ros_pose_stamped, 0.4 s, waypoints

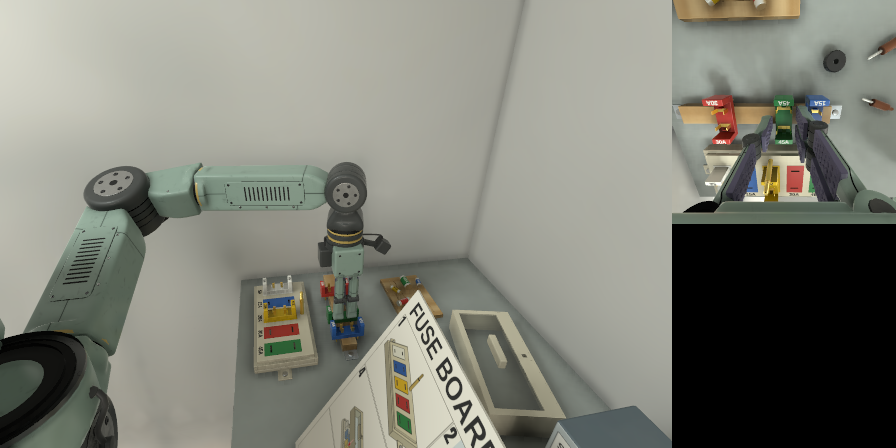R 680 106 57, 0 0 -100, -42 -91 0, 29. Base. Camera 336 -334 524, 53 71 -46, 81 -59 2
pose: {position: {x: 0.6805, y: 0.1058, z: 0.0571}, orientation: {x: -0.976, y: 0.216, z: -0.002, w: 0.001}}
gripper: {position: 0.0293}
base: {forward: 0.0000, left: 0.0000, turn_left: 0.000}

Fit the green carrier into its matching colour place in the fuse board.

pose: {position: {x: 0.6803, y: 0.1058, z: 0.0373}, orientation: {x: -0.976, y: 0.216, z: 0.002, w: -0.002}}
gripper: {position: 0.0287}
base: {forward: -0.0003, left: 0.0000, turn_left: 0.000}
